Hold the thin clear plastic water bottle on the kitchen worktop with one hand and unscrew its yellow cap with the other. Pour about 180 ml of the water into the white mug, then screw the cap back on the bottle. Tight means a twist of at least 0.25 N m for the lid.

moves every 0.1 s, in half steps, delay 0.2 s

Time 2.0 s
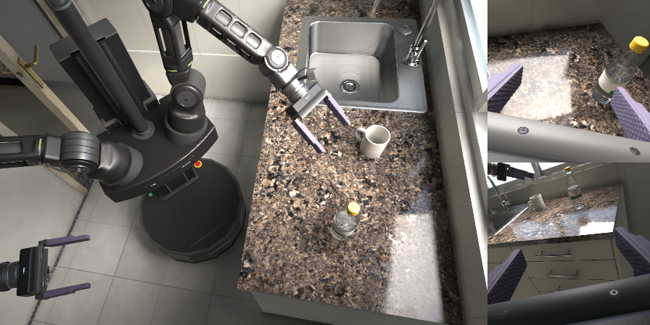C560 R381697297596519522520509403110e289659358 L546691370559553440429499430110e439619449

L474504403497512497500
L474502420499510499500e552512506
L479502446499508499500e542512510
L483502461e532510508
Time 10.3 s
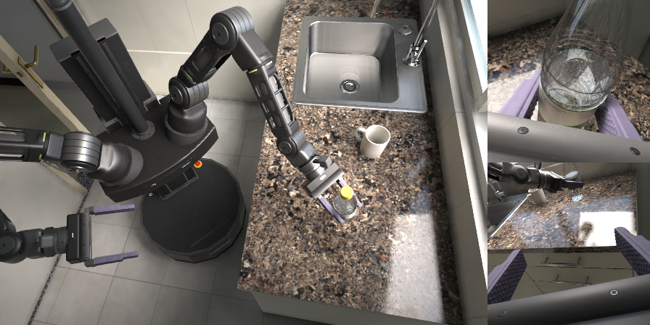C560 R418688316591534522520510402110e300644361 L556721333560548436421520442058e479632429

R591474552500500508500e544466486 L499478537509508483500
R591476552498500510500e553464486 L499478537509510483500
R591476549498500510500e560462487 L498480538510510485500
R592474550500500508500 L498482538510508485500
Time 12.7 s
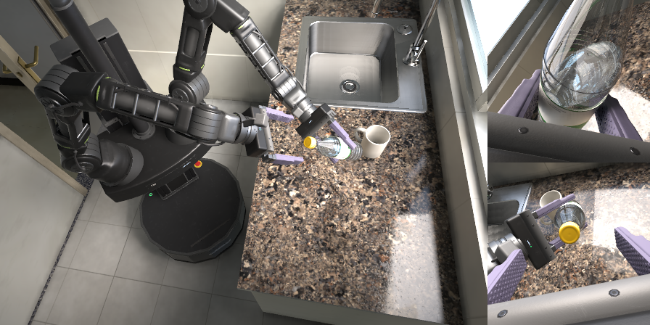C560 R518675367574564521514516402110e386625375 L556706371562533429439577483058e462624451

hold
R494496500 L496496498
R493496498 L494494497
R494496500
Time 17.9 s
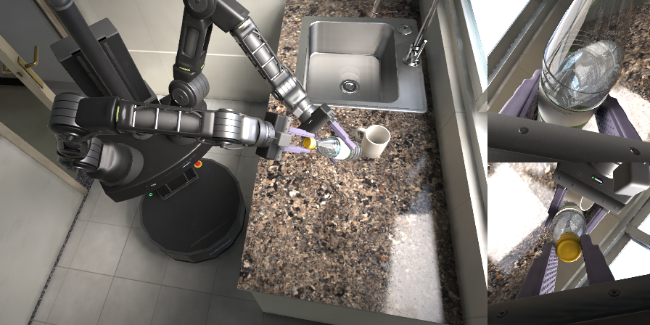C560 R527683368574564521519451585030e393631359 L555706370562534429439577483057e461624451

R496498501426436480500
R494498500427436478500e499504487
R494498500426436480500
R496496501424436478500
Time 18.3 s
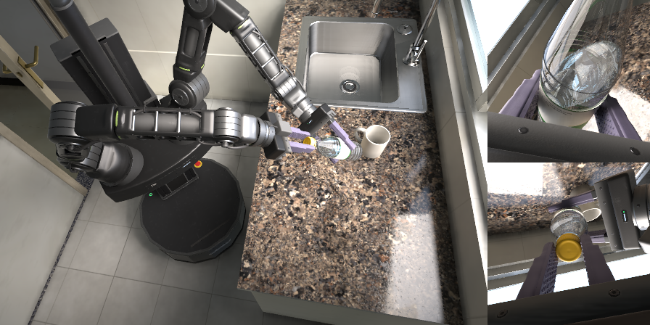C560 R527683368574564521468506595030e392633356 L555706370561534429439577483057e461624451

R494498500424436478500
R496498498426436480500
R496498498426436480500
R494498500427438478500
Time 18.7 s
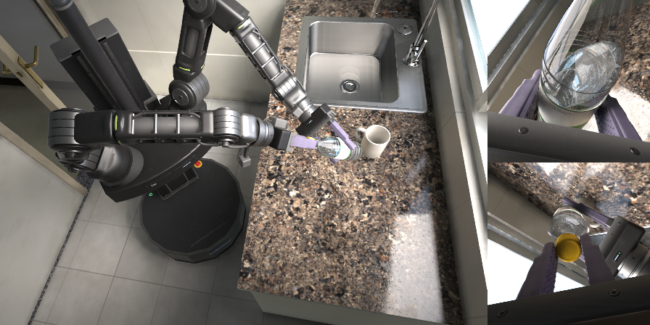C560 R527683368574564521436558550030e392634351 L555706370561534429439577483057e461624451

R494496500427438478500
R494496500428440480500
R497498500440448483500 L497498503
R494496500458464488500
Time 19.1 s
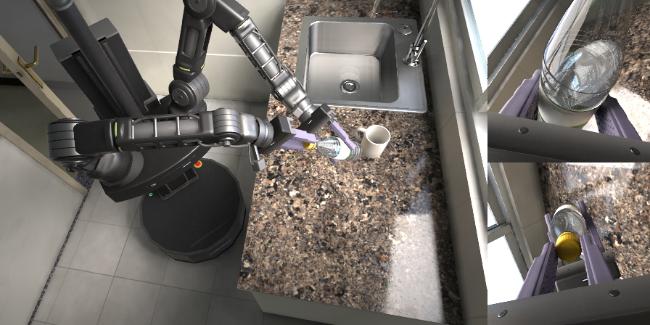C560 R527683368574564521440577479030e392636347 L555706370562534429439577483057e461624451

R490492498479482492500
R487490498
hold
hold
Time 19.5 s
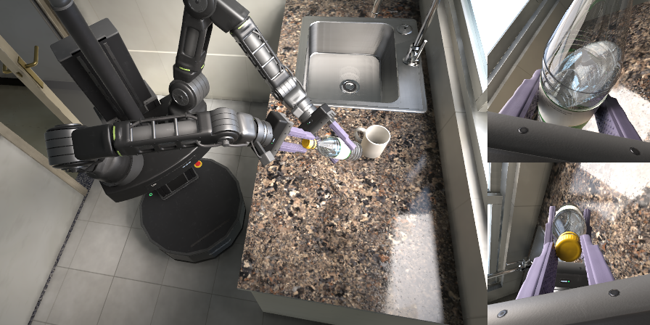C560 R526682368574564521450573454030e391637345 L555706370562534429439577483057e461624451

hold
R496498501 L497496500
R496496501
R489484500499500501500
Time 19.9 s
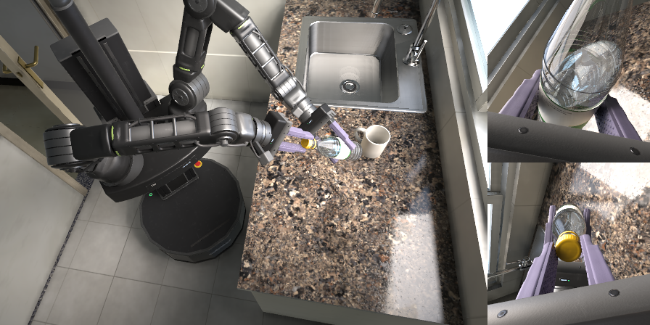C560 R526682368574564521450573454030e391637345 L556706370561534429438577483057e461624451

R477470499497498500500
R480452508492492500500 L498496507499498499500
R491438517487488501500 L504498516500496497500
R506436527484486501500 L513502531503492497500
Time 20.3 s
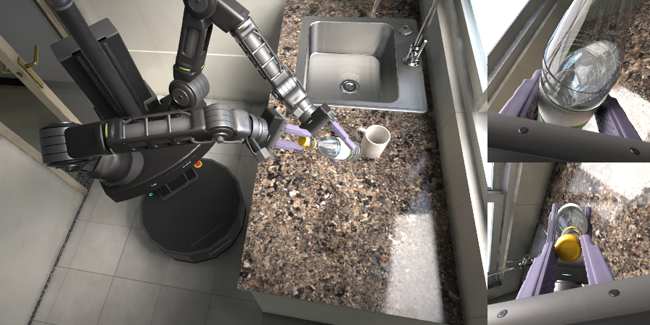C560 R523676368574564521451572451030e388635346 L556706371562533429439577483057e461624451

R518440533483484500500 L520504544503490497500
R525442535483484497500 L530506560502486496500
R529446533483486497500 L539508573503482494500
R527454532484486498500 L545510579504480493500
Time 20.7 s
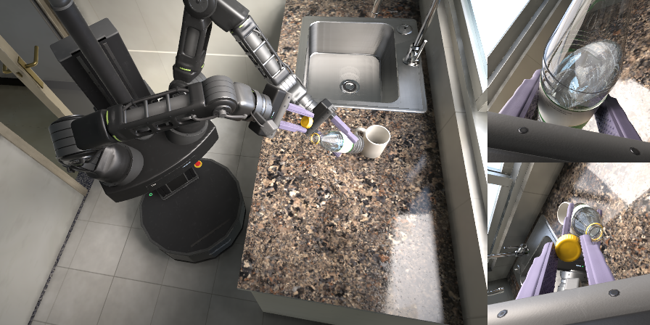C560 R527663375571567521458565437030e396637352 L561708380568533435442579479057e461624451

R523462527486488500500 L547512582504480493500
R516472520490492498500 L552512581504480493500
R508482512494496497500 L553512579504478493500
R501488504 L553514576506478494500
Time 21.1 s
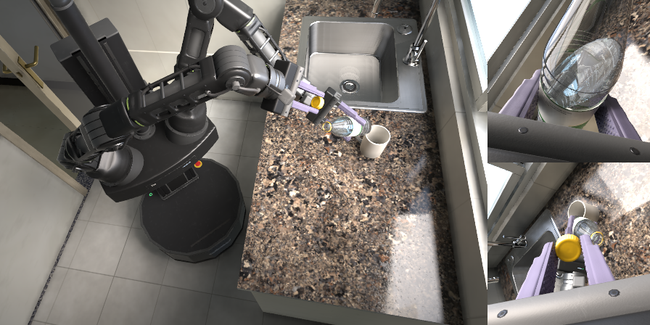C560 R533655381569569520464558427030e409643363 L572711398579531447450582474057e465626451

L556514576506480494500
R497498500500500500500 L560514572504480493500
L563514569504480493500
L565514565504480493500
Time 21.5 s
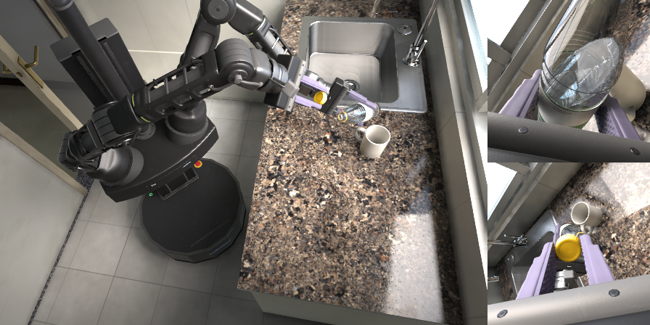C560 R533653381570569520465557426030e410644365 L586715415587529461458585469057e473629448

L566516561504480493500
L572516556504480493500
L575516550503482494500
L577518540503482494500
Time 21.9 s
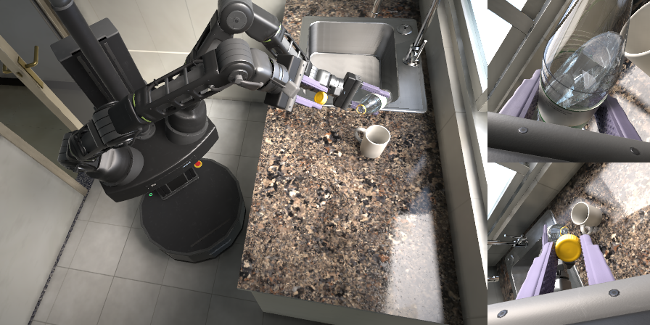C560 R533653381570569520465557426030e410645365 L602720428593526475467588467057e484636445

L580518535503484494500
L583518523504486496500
L582518513504486496500
L572514500502490496500
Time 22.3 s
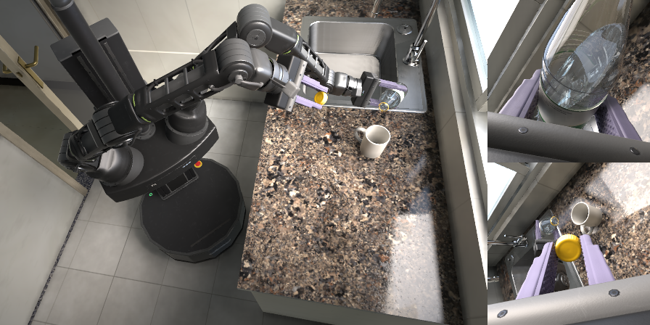C560 R534653381570569520465557426030e410644364 L621725436596523487474590466057e496648441

L560512493500492497500
L541506491
L524502491501498499500
L510496496
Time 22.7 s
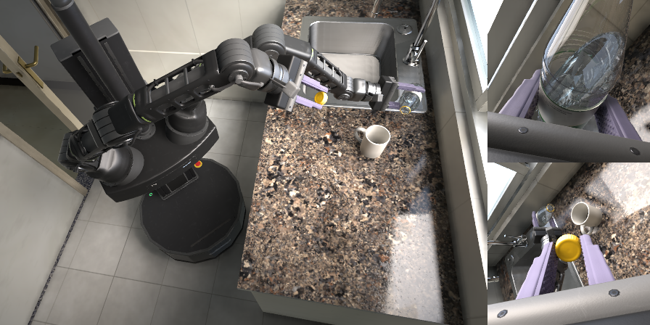C560 R534653381569569520465557426030e410644364 L635729436597522493477591465057e503659436

hold
hold
hold
hold
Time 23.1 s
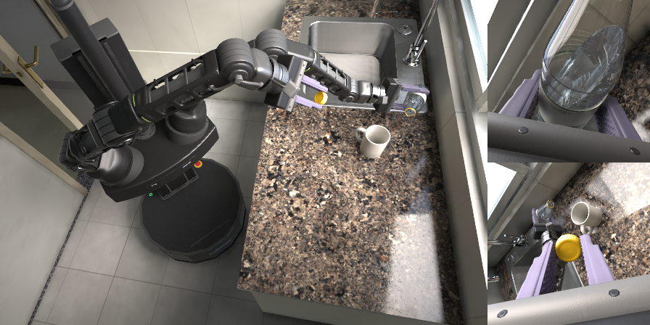C560 R533653381569569520465557426030e410644364 L637729435597522494478591465057e504661436

hold
R494500503
hold
hold
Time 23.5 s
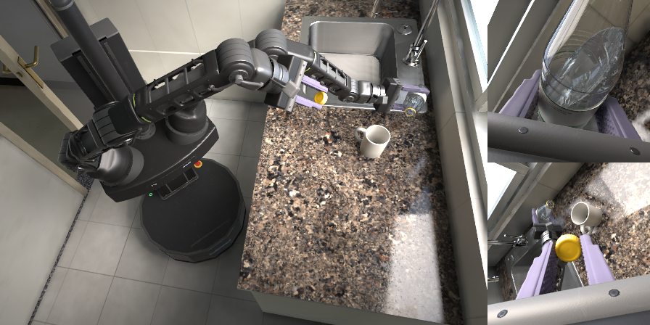C560 R533654382569569520465557426030e410644364 L637729435597522494478591465057e504661436

L489492497
L478490494
L462488489500504500500
L448488486
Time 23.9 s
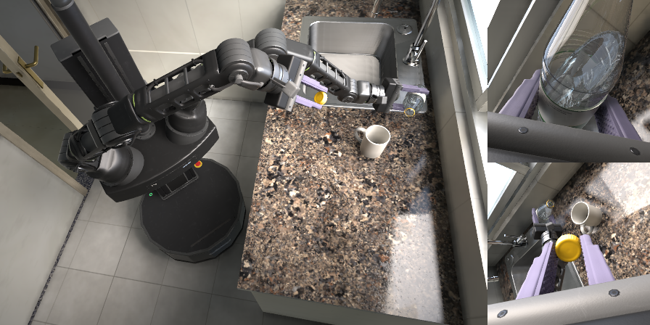C560 R533654382569569520465557426030e410644364 L635728434597521494478591465057e503659435

L442494483500504500500e480468497
L445500483500506500500e485476495
L459504489e492486500
L473502492501502499500
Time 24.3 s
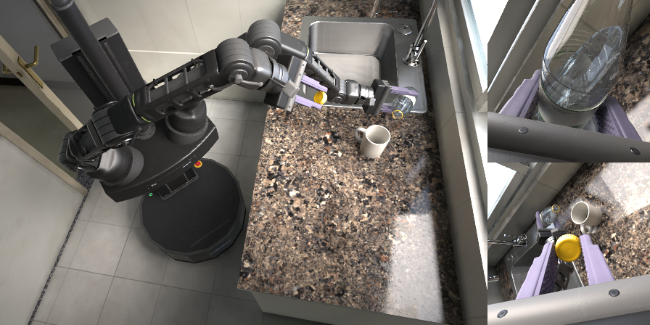C560 R533654382569569520465557426030e410644364 L623728431597522490476591466057e498651436

L483498494509500495500
L489488494514500489500
L490484493516500488500
R494498500 L493478493514500489500
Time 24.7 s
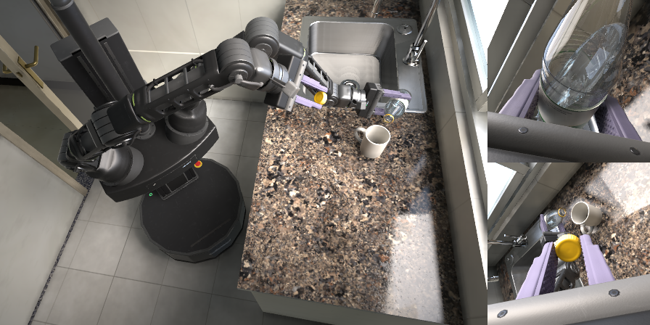C560 R533654382569569520465557426030e410644364 L620728429598518491480594472057e498650434

L496476498514500489500
L499476501516500488500
L499478501514500489500
L499478501513500490500
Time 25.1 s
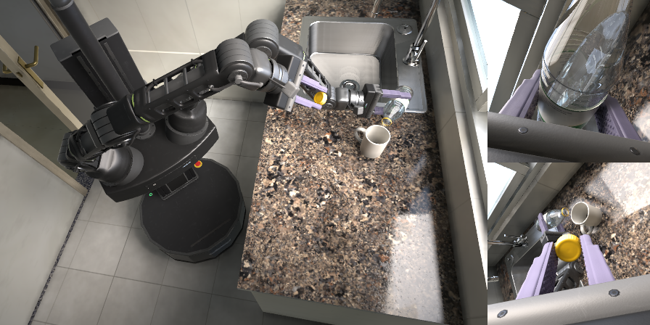C560 R533654381569569520465557426030e410644364 L619724429599511493488598483057e498650432

L497480503513500490500
L497480500513500490500
L497484500509500495500
L497490500504500496500
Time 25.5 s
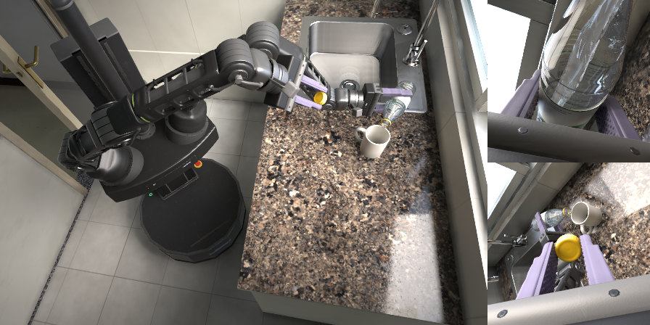C560 R533654381569569520465557426030e410644364 L619720429600504493495600493057e498651431

hold
L497494500501500499500
hold
L496492501501500499500
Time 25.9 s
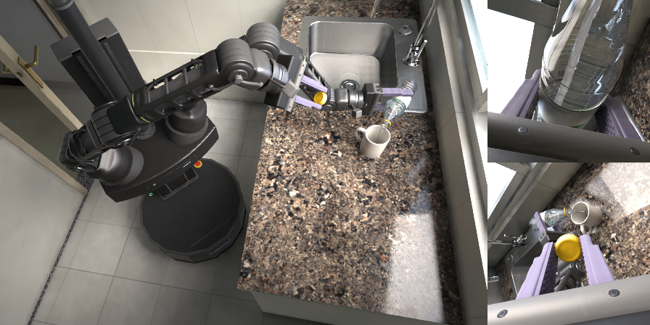C560 R533654381569569520465557426030e410644364 L619719429600503493497600496057e498651431

hold
L497494500501500499500
L497494500
L497492500501500499500
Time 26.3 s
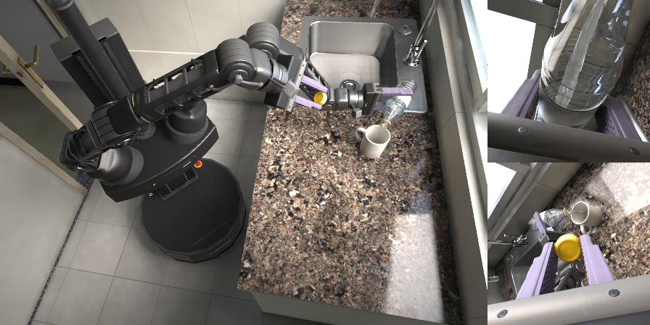C560 R533654381569569520465557426030e410644364 L619719429600502493498600497057e498651431

L497492500503500497500
hold
L497494500501500499500
hold
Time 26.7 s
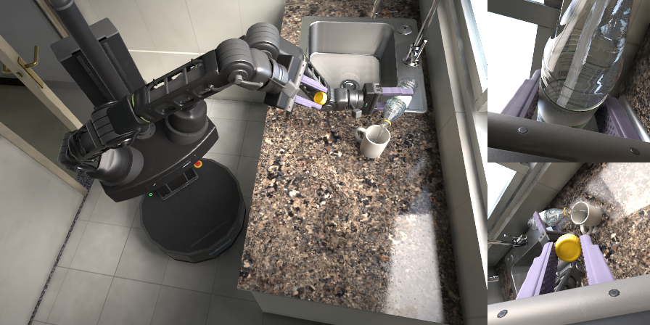C560 R533654381569569520465557426030e410644364 L619718429600501493499600498057e498651430

L496494501501500499500
L496494501
L497494500501500499500
L497494500503500497500
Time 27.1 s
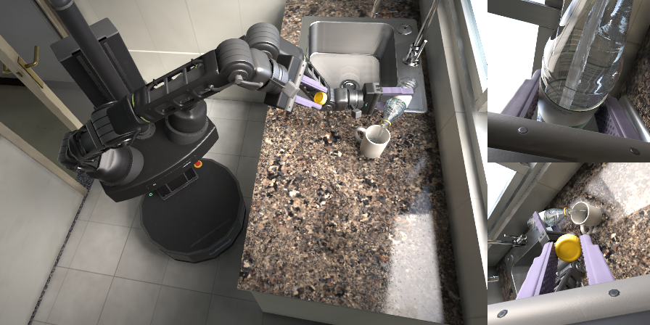C560 R533654381569569520465557426030e410644364 L619718429600501493499600499057e498651430

L497494500
L497492500
L497492500501500499500
L497494500
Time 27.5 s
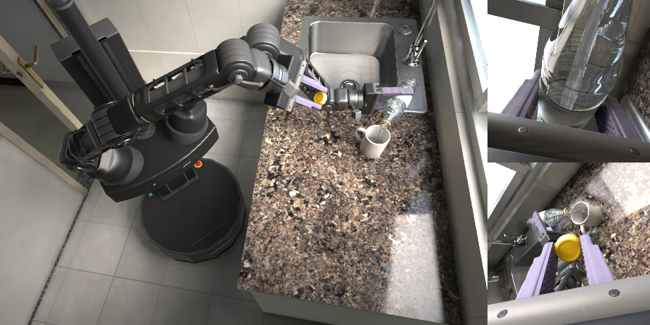C560 R533654381569569520465557426030e410644364 L619717429600499493501600501057e498651430

L497494500501500499500
L497492500
L496492501501500499500
L496494501503500497500
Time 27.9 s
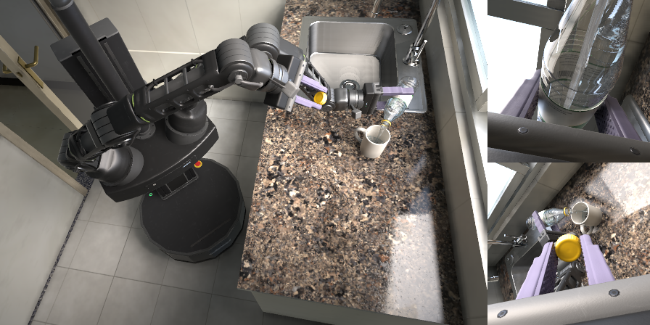C560 R533654381569569520465557426030e410644364 L619716429600499493501600502057e498651430

L497494500
L497494500501500499500
L497492500
L497494500501500499500
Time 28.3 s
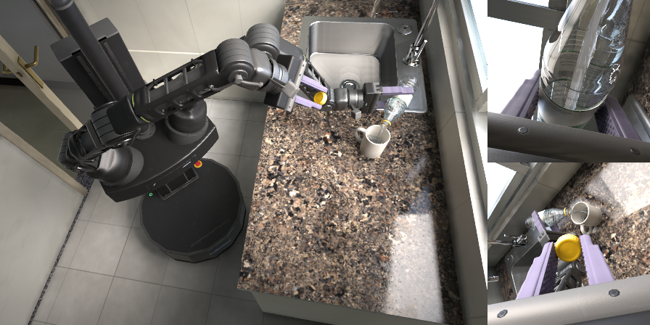C560 R533654381569569520465557426030e410644364 L619716429600498493503600504057e498651430

L497494500
L497494500501500499500
hold
hold
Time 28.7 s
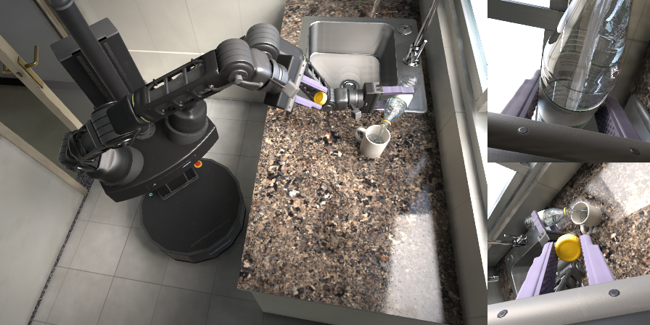C560 R533654381569569520465557426030e410644364 L619715429600497493503600505057e498651430

L496504501494500503500
L497514503488500508500
L499522501484500512500
L497524500478500515500
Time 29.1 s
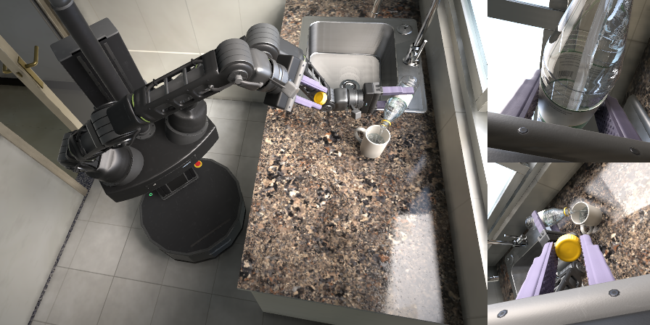C560 R533654381569569520465557426030e410644364 L619717429600500493501600501057e498651430

L494528500473500518500
L494532500470500520500
L498532504471500522500
L503528509474500519497
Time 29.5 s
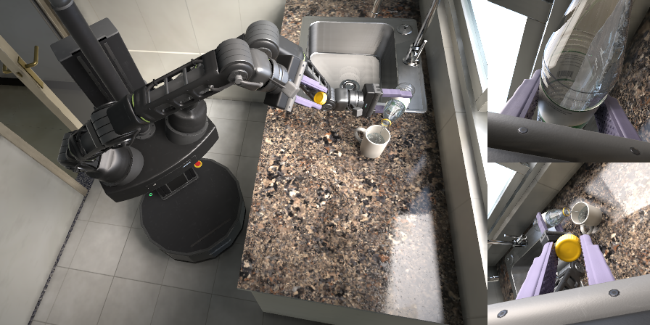C560 R533654381569569520465557426030e410644364 L619724429599512492487597481057e498650433

L501516507480500514500
L500502506488500508500
hold
hold
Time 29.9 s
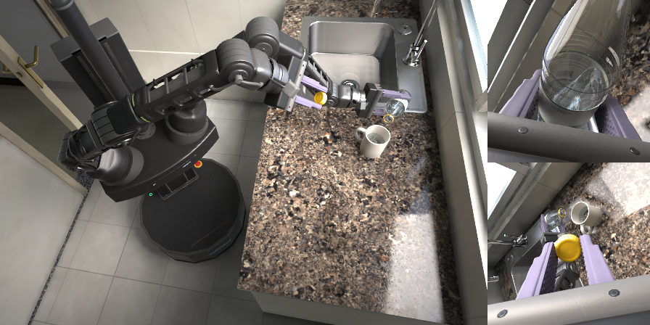C560 R533654382569569520465557426030e410644364 L620729430597522490476591467057e498650436

hold
hold
hold
hold
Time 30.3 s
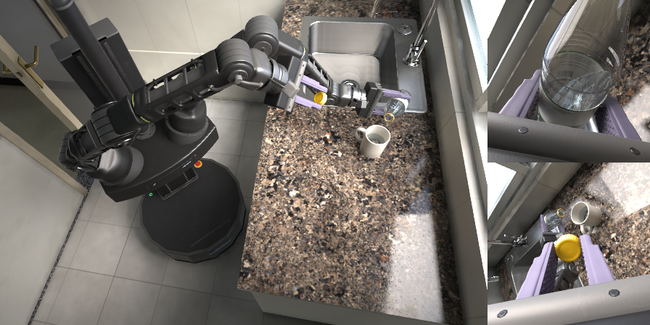C560 R533654381569569520465557426030e410644364 L620729430597522490476591466057e498650436

hold
L492488494500504500500
L482478484499506501500
L468462472499508501500
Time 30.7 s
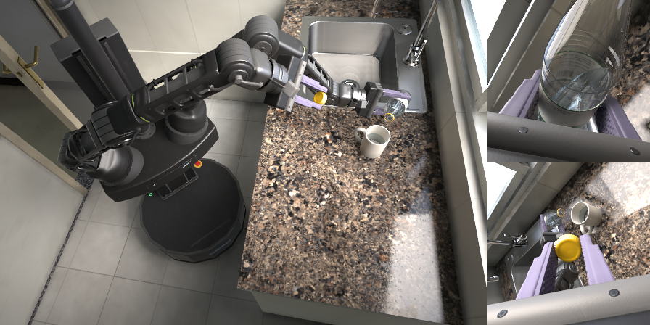C560 R533654381569569520465557426030e410644364 L620728429597522489475591467057e497649437

L456450459497512503500
L446446452497516506500
L442448448497518506500
L441454443496520504500
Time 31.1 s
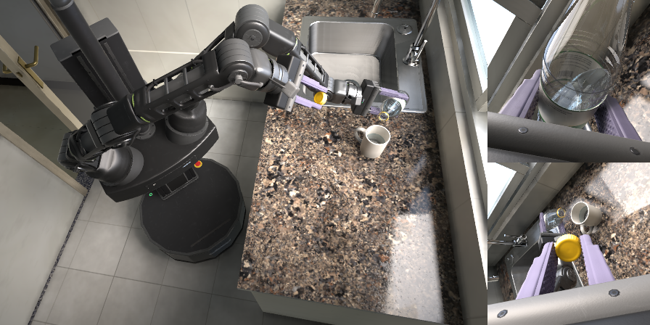C560 R533654381569569520465557426030e410644364 L611719421595525480470589467057e489640440

L438458443494520506500
L435464440496520507500
R494498500 L434466439497520506500
R489504494501502499500 L432472437496520507500
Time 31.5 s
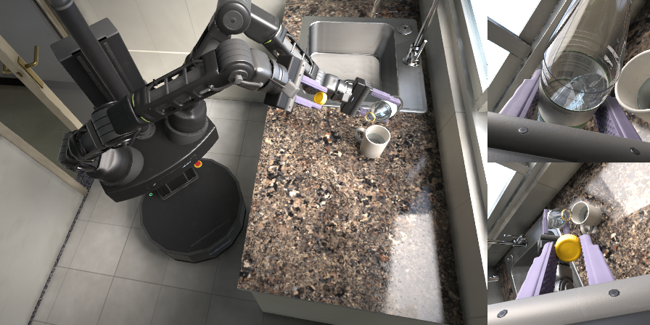C560 R533654382569569520465557426030e410644364 L597710409590528466461587469057e477631445

R482512487506506500500 L429476437496522507500
R469522477511510500500 L428482436496522507500
R458534468516514499500 L429486437496522507500
R453544462518516499500 L428490436494522506500
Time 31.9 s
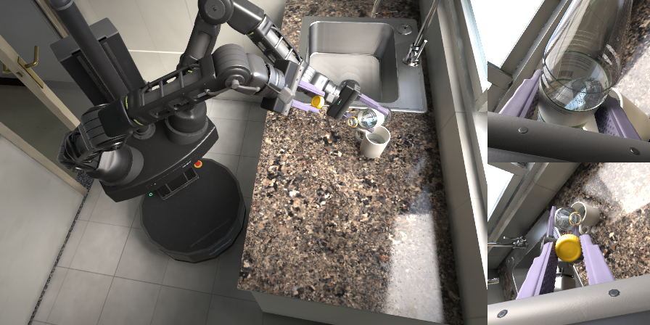C560 R530657379570568520461560430030e403639357 L583706395582531451452584473057e468626449

R454550463520516500500 L428494436494522506500
R461556465518516502500 L429498437496522507500
R471558467518514502500 L431500439497520506500
R489554477514512500500 L438502446496518504500
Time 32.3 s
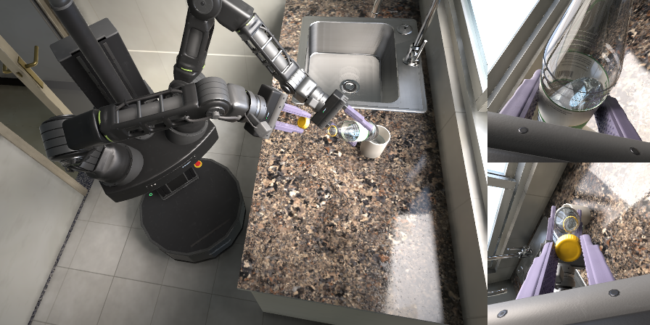C560 R521668370573565520454570445030e387633347 L567705381571533437444580479057e463625450

R505546487508508500500 L447504456496516504500
R510532499504504502500 L465504472497510503500
R508516503 L478502482499506501500
R503504503 L487498493
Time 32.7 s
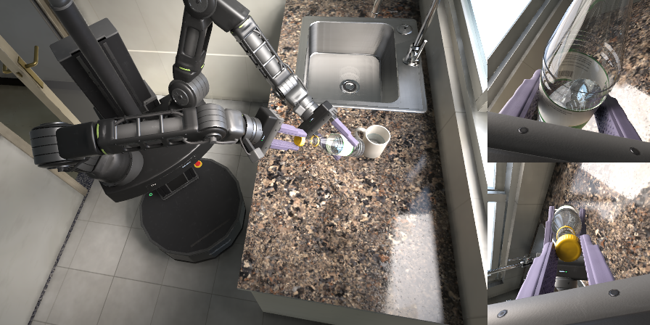C560 R521678367574564521450573454030e386635344 L557706372562533429439577483057e462624451

L494496500500502500500
hold
R497498500 L499498501
hold
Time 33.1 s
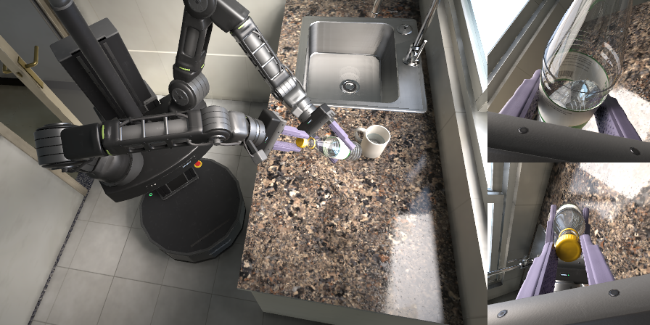C560 R522679367574564521450573454030e387635344 L555706371561534428438577484057e462624451

hold
hold
R499496501
hold
